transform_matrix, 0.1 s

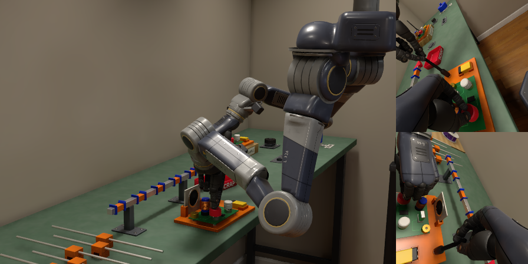R 439 -40 138, 0 0 -100, 69 72 0, 0, tips 8 42 125, 23 51 125, 7 45 71, -10 41 64, -21 40 57. L 368 115 67, 1 0 -100, -19 98 0, 0, tips 15 -38 124, 16 -55 125, 7 -44 74, -10 -41 66, -22 -39 60. Base. Camera -262 1385 533, 47 -86 -19, -88 -48 1
right matrix: -0.720 0.694 0.003 0.439 0.694 0.720 -0.005 -0.040 -0.005 -0.001 -1.000 0.138; gripper: 0.000; thumb: 0.008 0.042 0.125; index: 0.023 0.051 0.125; middle: 0.007 0.045 0.071; ring: -0.010 0.041 0.064; little: -0.021 0.040 0.057
left matrix: -0.981 -0.193 0.007 0.368 -0.193 0.981 -0.003 0.115 -0.006 -0.004 -1.000 0.067; gripper: 0.000; thumb: 0.015 -0.038 0.124; index: 0.016 -0.055 0.125; middle: 0.007 -0.044 0.074; ring: -0.010 -0.041 0.066; little: -0.022 -0.039 0.060
base: 0.000 0.000 0.000

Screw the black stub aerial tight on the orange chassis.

right matrix: -0.720 0.694 0.002 0.440 0.694 0.720 -0.004 -0.040 -0.004 -0.002 -1.000 0.138; thumb: 0.022 0.051 0.122; index: 0.020 0.042 0.122; middle: 0.007 0.045 0.070; little: -0.021 0.040 0.056
left matrix: -0.981 -0.192 0.000 0.368 -0.192 0.981 -0.004 0.115 0.001 -0.003 -1.000 0.054; gripper: 0.006; thumb: 0.017 -0.034 0.126; index: 0.014 -0.066 0.127; middle: 0.007 -0.043 0.074
